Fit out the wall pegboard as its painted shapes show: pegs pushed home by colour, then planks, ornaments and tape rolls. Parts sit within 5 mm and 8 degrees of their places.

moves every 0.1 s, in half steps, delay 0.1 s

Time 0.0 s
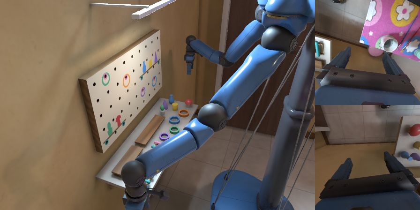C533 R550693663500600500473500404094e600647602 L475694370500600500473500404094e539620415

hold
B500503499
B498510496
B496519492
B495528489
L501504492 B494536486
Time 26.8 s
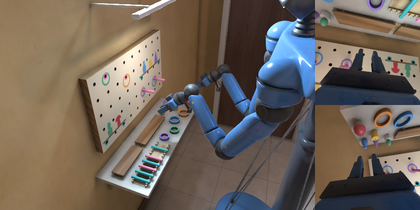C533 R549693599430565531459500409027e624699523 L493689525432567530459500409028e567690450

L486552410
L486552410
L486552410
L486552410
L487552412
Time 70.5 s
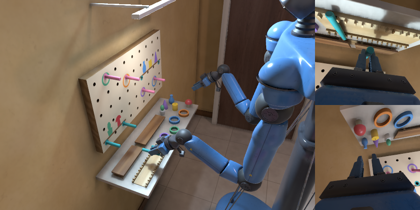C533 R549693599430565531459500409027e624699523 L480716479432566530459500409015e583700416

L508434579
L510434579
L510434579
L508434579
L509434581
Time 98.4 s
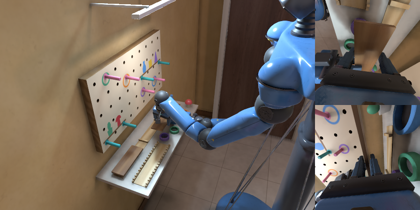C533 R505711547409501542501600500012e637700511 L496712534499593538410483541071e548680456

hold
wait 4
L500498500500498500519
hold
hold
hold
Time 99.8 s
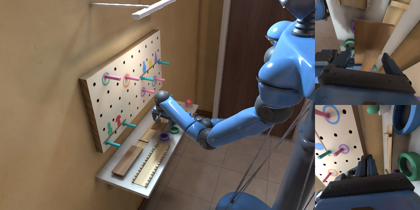C533 R505711547409501542501600500008e637700511 L496712534499593538410483540090e548679456

L501446477504490501500
R503494501 L503450457508482499500
R508474506 L506462439511476501500
R514452512 L505474431511470501500
R519436519 L503482432511470501500
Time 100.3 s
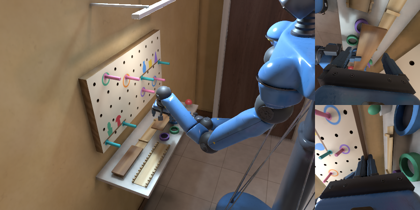C533 R506709547409501542501600500008e638700511 L496699526494590542406480528090e550683451

R522428522 L503484438511474501500
R521424525 L502484441510474499500
R520420529 L502484441510474499500
R518418530 L504484440511474501500
R517414532 L502484441511474501500
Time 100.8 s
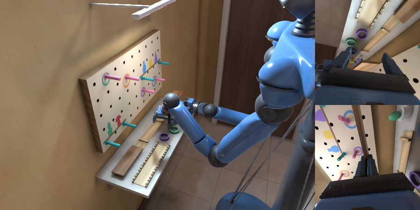C533 R511690554409501542501600500008e641700509 L497694509482586548402479500090e557691439

R514406538 L503484444509476501500
R510404543501498502500 L501488456506482500500
R504408547 L502492472504488499500
R497410549 L500496487502494499500
R489414552
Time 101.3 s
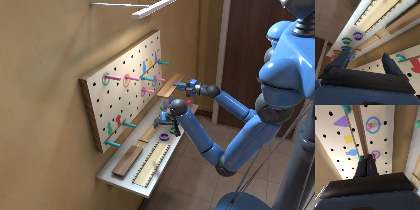C533 R514665564409500541500600500008e633700511 L498691496472582550404479479090e563695431

R475428554
R462442552
R449466544
R444484535
R452496526
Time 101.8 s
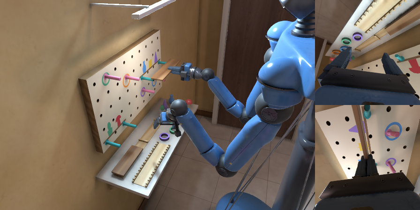C533 R506648578409500541500600500008e613698523 L498691495471581550405479479090e564695430

R468500517
R485500507
hold
hold
hold
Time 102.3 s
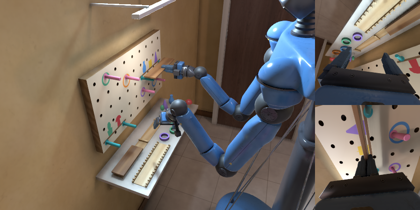C533 R498647582409500541500600500008e606696526 L498691495471581550405479479090e564695430

R496500501
R482504508
R467508515
R471514514
R482516508500502500500
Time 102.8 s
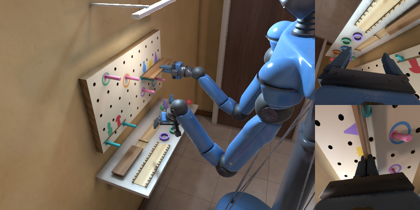C533 R494648584409500541500600500008e604695527 L498691495471581550405479479090e564695430

R493510504
R498502501500500500518
hold
hold
hold
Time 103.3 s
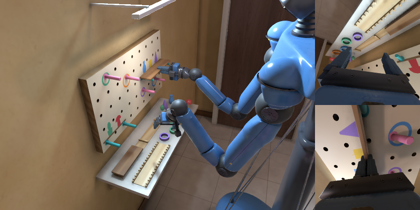C533 R492650585409500542500600500012e603694528 L498691495471581550405479479090e564695430

hold
hold
hold
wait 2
R523500486 L481512492494506500500
R545502471 L459526484485512500497
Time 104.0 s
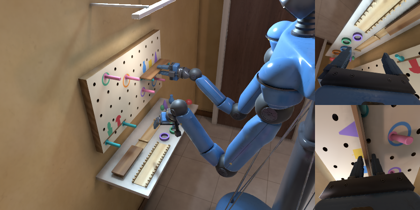C533 R492651585409500542500600500026e603694528 L498691495471581550405479479090e564695430

R556508453501496502500 L440538477479518500500
R557514436503494503500 L430546472473522502500
R548522420504492505500 L425548467471524503500
R534530409504490507500 L423548468471524503500
R526536404504490507500 L423548468471524503500
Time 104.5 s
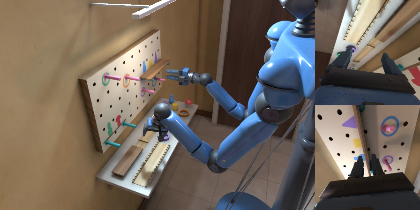C533 R505654571408498538498600502026e619699518 L481701489479590537403477501087e553691433

R522542405504490507500 L423548468471524503497
R519548408504490507500 L421548469471524503500
R516550411504488507500 L421548470471524503500
R514552418504490505500 L431548476475520502500
R512552425504492505503 L441548481482516502500
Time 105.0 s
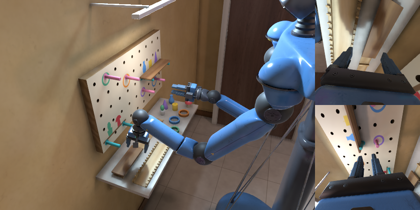C533 R511666545405490529491599505026e640700510 L460715480484597517407480530084e538682437

R509546436504492505500 L458540488486512502500
R505538450503492503500 L477526495
R504534459503494503500 L489518499497502503500
R506532458501494504503 L492516501
R504532459501494502500 L494512502
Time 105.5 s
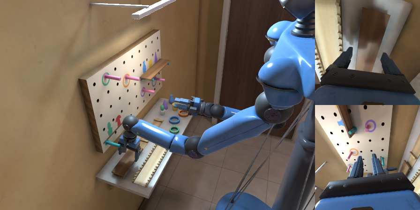C533 R513678529404486522487599508029e649698510 L450725477484599507410483540084e531676439

R502534461503496501500 L498504501500500500500
R503536463503496503500
R503536463501496504500
R503546455501494504500
R503562442504492505500 L500500500
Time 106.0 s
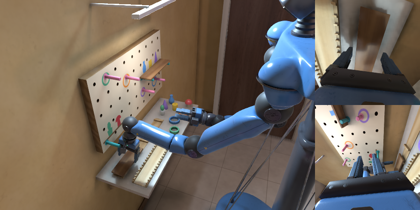C533 R514687518403483518484598508029e651698513 L449726477484598507410483541084e531675440

R503572432504490505500
R501576430504490505500
R500574435504492505503
R498570440502492506500
R499558452501494504500
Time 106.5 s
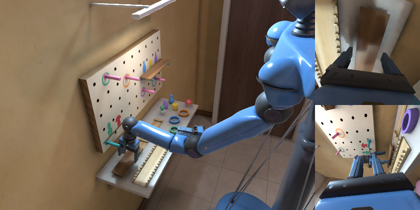C533 R515707501403478510479597510029e646699516 L449726477484598507410483541084e531675440

R500540466503496501500
R500524481
R499510492500498500500
hold
hold
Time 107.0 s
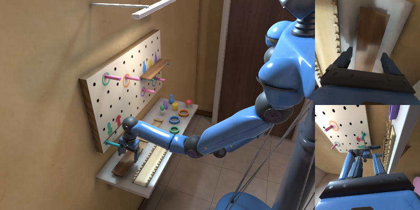C533 R515717493403476506476597511032e640700515 L449726477484598507410483541084e531675440

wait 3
R499500503
hold
R500500500
hold
hold
L498514501
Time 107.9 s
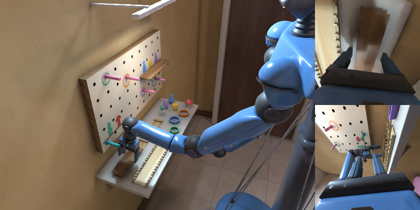C533 R514717493403476506476597510032e640700515 L449726477484598507410483541084e531675440

L495530504
L495532504
L496524501
L498512501
hold
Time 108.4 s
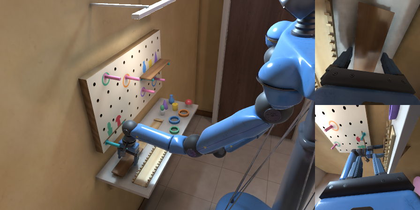C533 R514717493403476506476597510032e640700515 L448733478484599507410483541084e530674440

hold
L500500500500500500460
L500500500500500500460
L500498500500500500460
hold
L502500499500500500460
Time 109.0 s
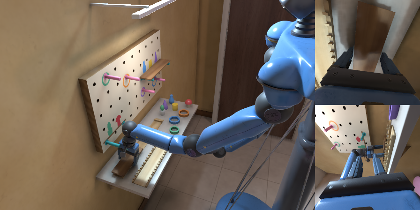C533 R514717493403476506476597510032e640700515 L448733478484599507410483541073e530674440

L502500499500500500490
L500500500500500500490
L500500500500500500490
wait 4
R484494501 L511482503501500502500
R467490502 L525464507501500504500
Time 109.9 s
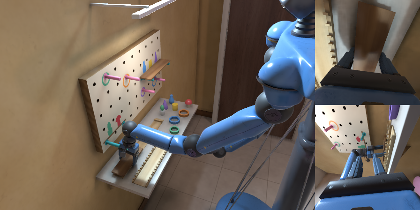C533 R514717493403476506476597510032e640700515 L449733478484598507410483540071e530674440

R465490501 L548458512502500508500
R473492500 L568458516506500511500
R485494500 L579462519506500513500
L584464521507500515500
L587468523507500515500
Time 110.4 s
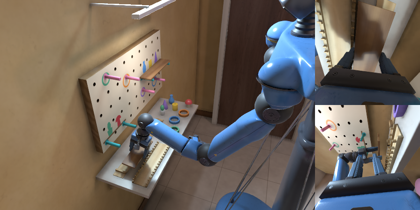C533 R507715493403476506476597510032e635700513 L465722482474596511413472540071e544686437

L584470521506500513500
L576472520506500511500
L566476517506500511500
L548482512505500509500
L532486509
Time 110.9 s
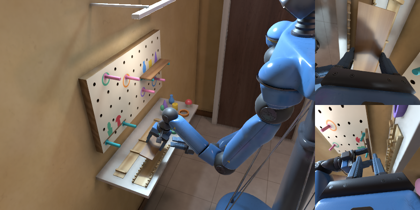C533 R507715493403476506476597510032e635700513 L485714487463591517417459537071e562694433

L516492505501500502500
hold
hold
hold
R478492503500498500500
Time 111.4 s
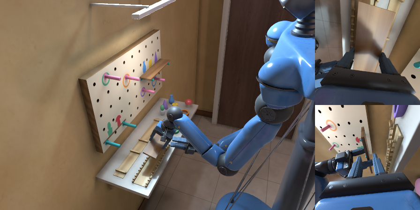C533 R507715493403476506476597510032e635700513 L488713488462591517417458537071e565695432

R455486504498496501500
R451486503
R461490502
R477494501
hold
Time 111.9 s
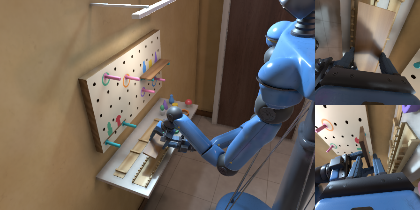C533 R497712494403475504476597509032e627700511 L488713488462591517417458537071e565695432

hold
R502498499500500500468
hold
hold
hold
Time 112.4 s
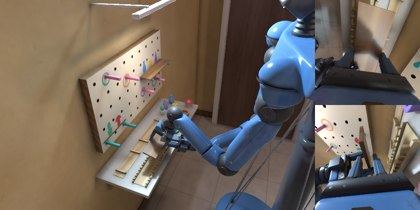C533 R497712494403476504476597509028e627700511 L488713488462591517417458537071e565695432

hold
hold
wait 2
L500500500502500499519
hold
hold
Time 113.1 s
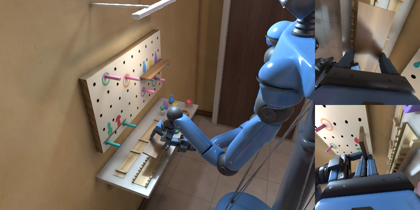C533 R497712494403476504476597510008e627700511 L488713488462591517417458537071e565695432

L500500500500500500500
hold
hold
L504486499
L510464497
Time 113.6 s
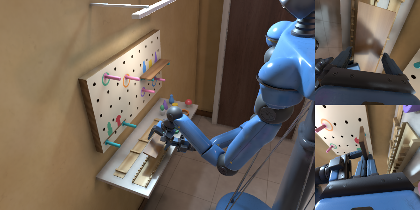C533 R497712494403476504476597509008e627700511 L488713488462591517417458537090e565695432

L513450489504496501500
L514448477510488499500
R496488499 L512460467516480497500
R489466497499500498500 L509474462518476498500
R473448494498500494500 L506482458521474500500
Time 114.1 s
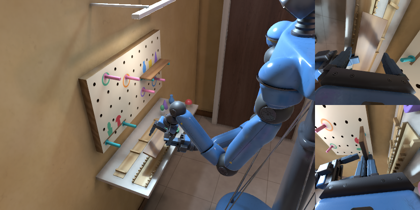C533 R496711494403476504476597509008e627700511 L491702484461590520414456527090e565696431

R453442490496502489500 L504484459523472499500
R437444486494502487500 L504486461520474498500
R434454483494500487500 L503488463518478498500
R434460483494500487500 L504488465518478498500
R432462484495500485500 L504488467516478497500
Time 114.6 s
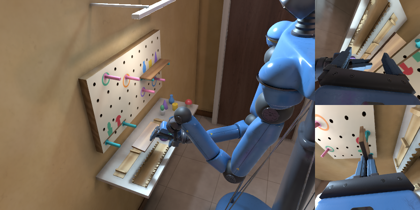C533 R483697491401485506485599506008e618699508 L492697473456585528411455497090e571698424

R430464484495500485500 L503488470514480498500
R430468491496500487500 L503492476513486500500
R432474497496502487500 L501494483510490499500
R444484503 L501496489504492499500
R460494506497500497500
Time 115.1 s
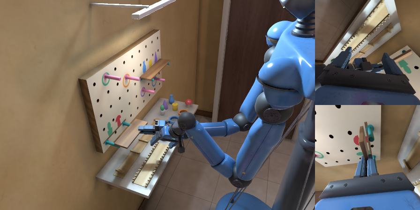C533 R464688488400498507498600501008e600694504 L493695465452582531412458476090e575699420

R479500507 L503500501500500500500
hold
L500498500
hold
R500498500
